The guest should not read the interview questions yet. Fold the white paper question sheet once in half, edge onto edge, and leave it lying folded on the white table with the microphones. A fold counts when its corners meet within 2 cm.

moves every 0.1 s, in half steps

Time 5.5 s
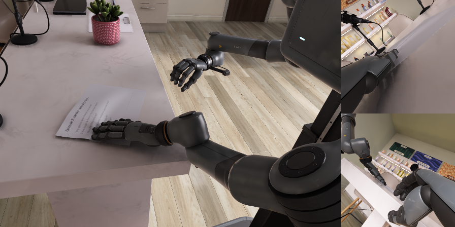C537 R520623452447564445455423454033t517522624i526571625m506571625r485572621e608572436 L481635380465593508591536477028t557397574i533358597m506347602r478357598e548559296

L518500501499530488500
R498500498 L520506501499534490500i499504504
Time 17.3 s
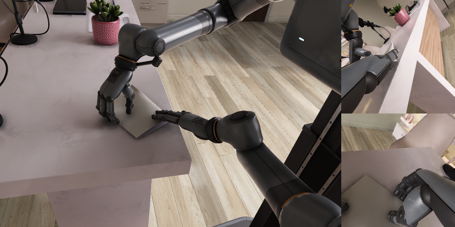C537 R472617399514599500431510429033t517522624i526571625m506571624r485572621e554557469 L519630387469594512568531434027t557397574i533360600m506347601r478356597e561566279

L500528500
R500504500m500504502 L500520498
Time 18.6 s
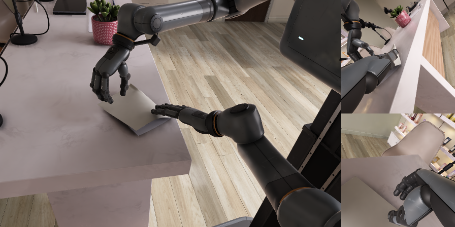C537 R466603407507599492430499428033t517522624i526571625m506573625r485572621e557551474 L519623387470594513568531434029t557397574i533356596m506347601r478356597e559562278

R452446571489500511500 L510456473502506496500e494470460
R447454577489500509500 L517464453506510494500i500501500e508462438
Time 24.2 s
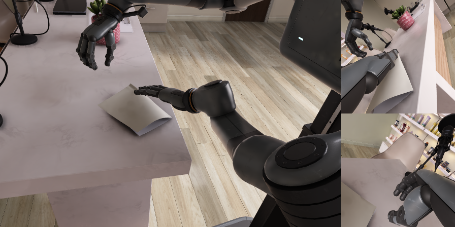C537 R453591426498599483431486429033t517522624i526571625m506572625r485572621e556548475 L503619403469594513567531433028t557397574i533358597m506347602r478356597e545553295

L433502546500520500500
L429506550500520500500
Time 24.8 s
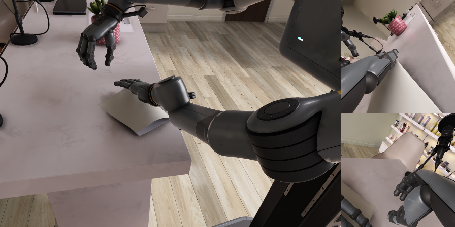C537 R453591426498599483431486429033t517522624i526571625m506572625r485572621e556548475 L484626417473595518554530421028t557397574i533358597m506347602r478356597e544554313

L500540502
L502532500
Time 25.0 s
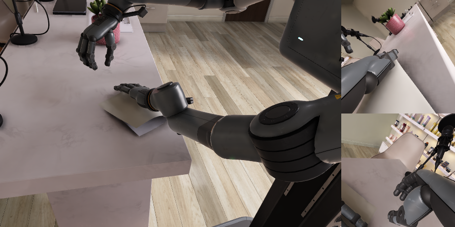C537 R453591426498599483431486429033t517522624i526571625m506572625r485572621e556548475 L484630417473595518553530421028t557397574i533358597m506347602r478356597e547558316

L504524500
L502518500
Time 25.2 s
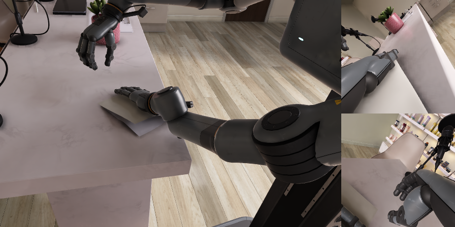C537 R453591426498599483431486429033t517522624i526571625m506572625r485572621e556548475 L484633417473594518553531421028t557397574i533358597m506347602r478356597e550560318

L502512500
L500506498t501500500
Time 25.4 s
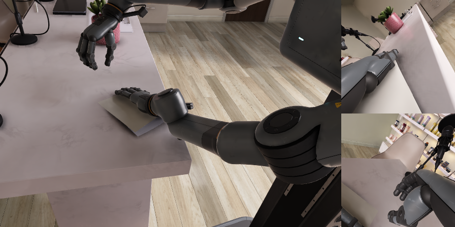C537 R453591426498599483431486429033t517522624i526571625m506572625r485572621e556548475 L484634417473594519553531421029t557397574i533356595m506347602r478356597e551561318

hold
hold
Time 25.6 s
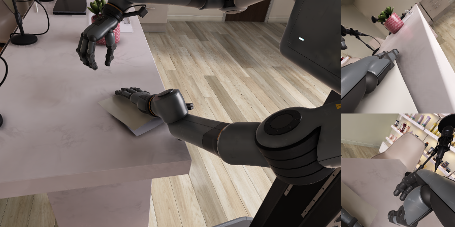C537 R453591426498599483431486429033t517522624i526571625m506572625r485572621e556548475 L485634417473594519553531421029t558397574i534356595m506347601r478356597e551562318

Li500502503
Li500503503
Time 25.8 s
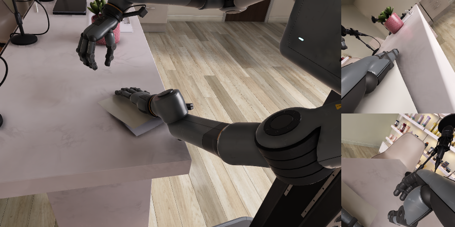C537 R453591426498599483431486429033t517522624i526571625m506572625r485572621e556548475 L484634417473594519553531421029t559397574i534356595m506347601r478356597e551562318

L498492500e486484499
L494474504498500500500i500503503e472468492
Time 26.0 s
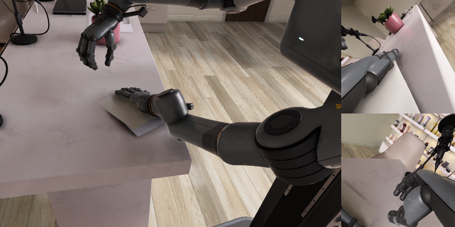C537 R453591426498599483431486429033t517522624i526571625m506572625r485572621e556548475 L484633417473594519553531421028t558397574i533357596m506347602r478356597e550561318

L496458504
L500446502i500499500
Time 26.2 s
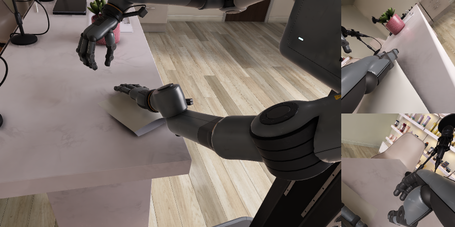C537 R453591426498599483431486429033t517522624i526571625m506572625r485572621e556548475 L484629418473594519553531421027t558397574i533359598m506347602r478356597e547557316

L517450487500496500500i500499499e477476457
L546460465500490500500e494498432
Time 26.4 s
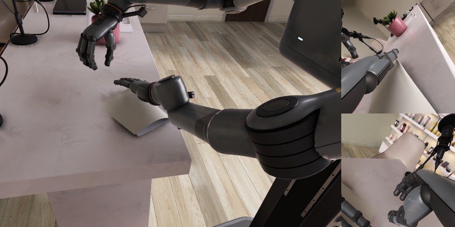C537 R453591426498598483431486429033t517522624i526571625m506572625r485572621e556548475 L485623417472594518554531422028t558397574i533357597m506347602r478356597e544554312

L567474448500484500500e507510420
L574484442500482500500i500501500
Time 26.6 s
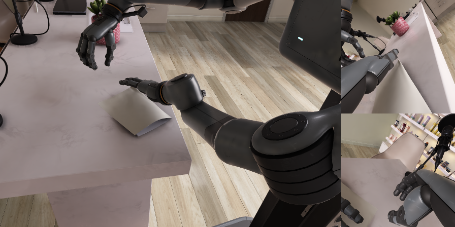C537 R453591426498598483431486429033t517522624i526571625m506572625r485572621e556548475 L492620411471594517559531425027t558397574i533360600m506347602r478356597e544555303

L576494440500482500500i500501500
L578498440498482500500i500497495
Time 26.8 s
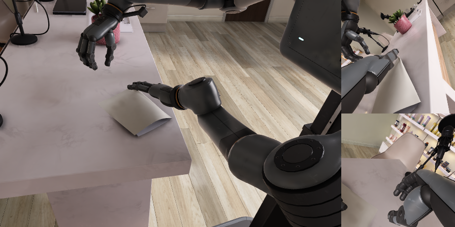C537 R453591426498599483431486429033t517522624i526571625m506572625r485572621e556548475 L500619405470594515563532430025t558397574i533362602m506347602r478356597e547557295

L561498456498484500500e525516457
L529500480
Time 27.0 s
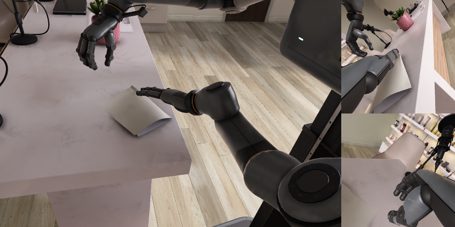C537 R453591426498599483431486429033t517522624i526571625m506572625r485572621e556548475 L507619399469594513568531434026t558397574i533361601m506347602r478356597e550559290

hold
hold
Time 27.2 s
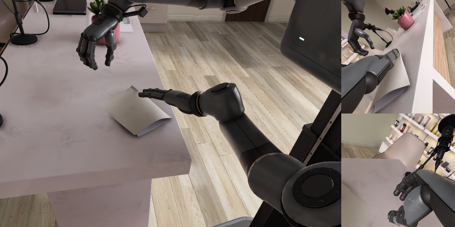C537 R453591426498599483431486429033t517522624i526571625m506572625r485572621e556548475 L508619399469594512568531434026t558397574i533360600m506347602r478356597e551559290

L498500500
L507492488502502498500i500501500
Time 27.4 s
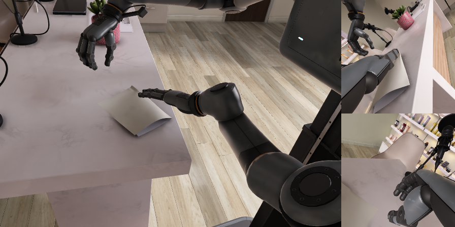C537 R453591426498599483431486429033t517522624i526571625m506572625r485572621e556548475 L508619399469594512568531434027t558397574i533360600m506347602r478356597e551559290

L518482469502504496500i500497496
L527474450504506496500
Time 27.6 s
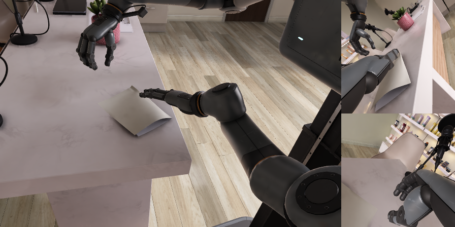C537 R453591426498598483431486429033t517522624i526571625m506572625r485572621e556548475 L510617396470595514568531433026t558397574i533362602m506347602r478356597e551558286

L536472438504508494500e512472425
L540474430504508494500e519466419
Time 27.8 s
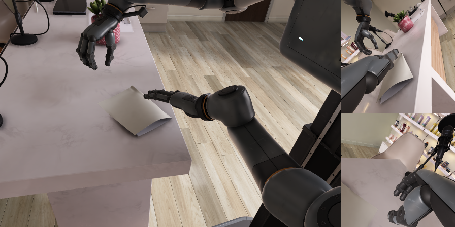C537 R453591426498599483431486429033t517522624i526571625m506572625r485572621e556548475 L514614389472595516566531432026t558397574i533360600m506347602r478356597e553556277

R500500500 L540478428504510494500e529466418
L540482426504510494500i500501500e537466418
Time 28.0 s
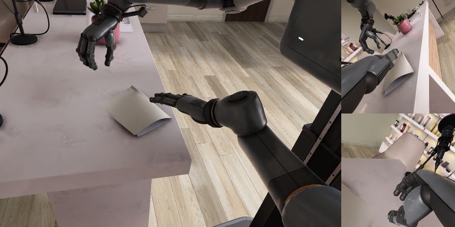C537 R453591426498599483431486429033t517522624i526571625m506572625r485572621e556548475 L518611381475595519564531430027t558397574i533360600m506347602r478356597e556552268

L542486426504510492500i500497496e545464423
L536490438504508494500e542468436
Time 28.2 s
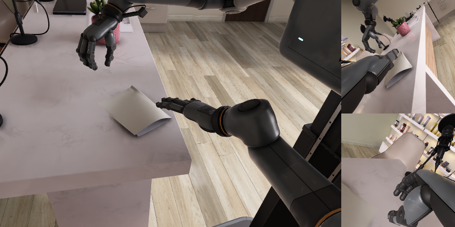C537 R453591426498598483431486429033t517522624i526571625m506572625r485572621e556548475 L523610374478595522562531428026t558397574i533362602m506347602r478356597e561548260

L522494459504504496500
L511498479
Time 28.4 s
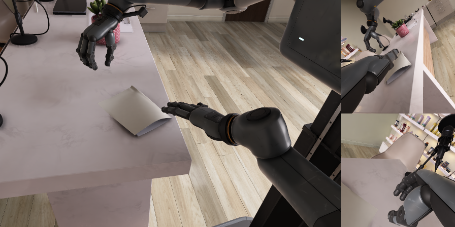C537 R453591426498599483431486429033t517522624i526571625m506572625r485572621e556548475 L526609369479595524561531428027t558397574i533360600m506347602r478356597e565546255

L504500494500502498500i500501500
L500502500i500497496
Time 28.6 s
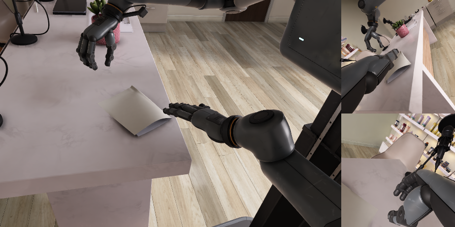C537 R453591426498599483431486429033t517522624i526571625m506572625r485572621e556548475 L526609368480595524561531427026t558397574i533361601m506347602r478356597e565546254

hold
hold
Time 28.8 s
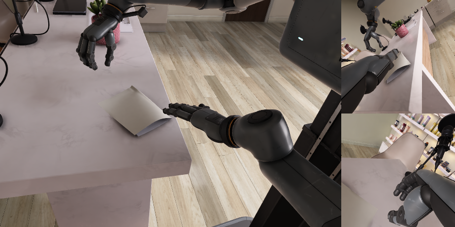C537 R453591426498599483431486429033t517522624i526571625m506572625r485572621e556548475 L526609368480595524561531427026t558397574i533361601m506347602r478356597e565545254

hold
Li500501500
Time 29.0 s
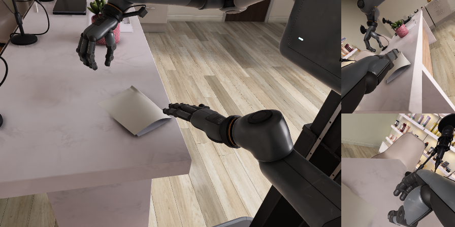C537 R453591426498599483431486429033t517522624i526571625m506572625r485572621e556548475 L526609368480595524561531427027t558397574i533360600m506347602r478356597e565545254

hold
Li500497496
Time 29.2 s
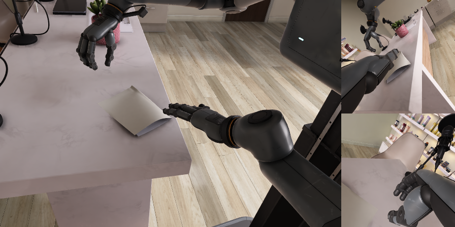C537 R453591426498599483431486429033t517522624i526571625m506572625r485572621e556548475 L526609368480595524561531427025t558397574i533363603m506347602r478356597e565545254

hold
hold
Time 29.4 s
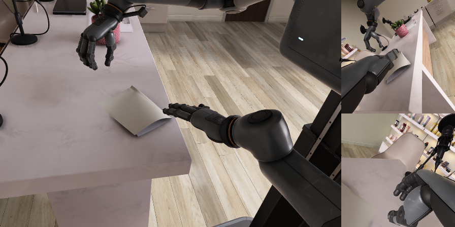C537 R453591426498599483431486429033t517522624i526571625m506572625r485572621e556548475 L526609368480595524561531427026t558397574i533361601m506347602r478356597e565545254

hold
hold
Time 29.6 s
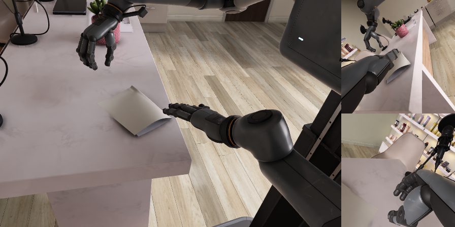C537 R453591426498599483431486429033t517522624i526571625m506572625r485572621e556548475 L526609368480595524561531427026t558397574i533361601m506347602r478356597e565545254

hold
hold
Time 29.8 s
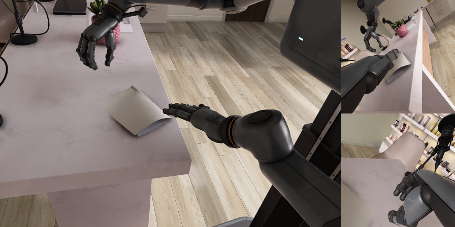C537 R453591426498599483431486429033t517522624i526571625m506572625r485572621e556548475 L526609368480595524561531427026t558397574i533361601m506347602r478356597e565545254

hold
hold
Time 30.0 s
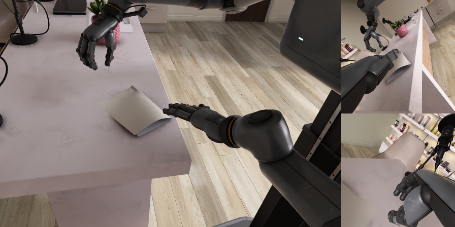C537 R453591426498599483431486429033t517522624i526571625m506572625r485572621e556548475 L526609368480595524561531427026t558397574i533361601m506347602r478356597e565545254

done
